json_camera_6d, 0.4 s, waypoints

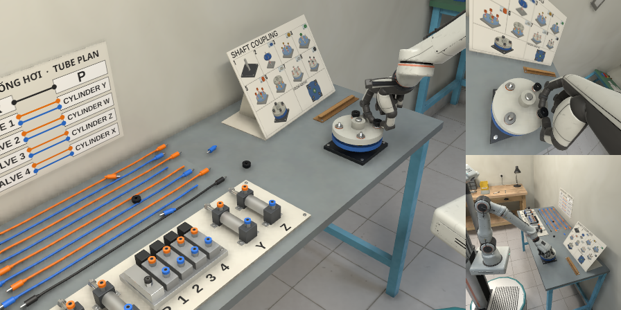R 435 -89 1533, 4 83 56, -11 -55 83, 3, tips 12 48 155, 37 81 156, 9 63 99, -14 59 88, -31 57 79. Base. Camera 880, -4 -83 -56
{"arm": {"position": [0.435, -0.089, 1.533], "rotation": [-0.993, 0.095, -0.066, -0.107, -0.550, 0.828], "gripper": 0.003, "thumb": [0.012, 0.048, 0.155], "index": [0.037, 0.081, 0.156], "middle": [0.009, 0.063, 0.099], "ring": [-0.014, 0.059, 0.088], "little": [-0.031, 0.057, 0.079]}, "base": [0.000, 0.000, 0.000]}

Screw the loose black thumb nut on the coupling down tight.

{"arm": {"position": [0.435, -0.089, 1.533], "rotation": [-0.994, 0.090, -0.068, -0.107, -0.551, 0.828], "gripper": 0.000, "thumb": [0.025, 0.052, 0.152], "index": [0.028, 0.078, 0.153], "middle": [0.009, 0.063, 0.098], "ring": [-0.014, 0.059, 0.087], "little": [-0.031, 0.057, 0.079]}, "base": [0.000, 0.000, 0.000]}
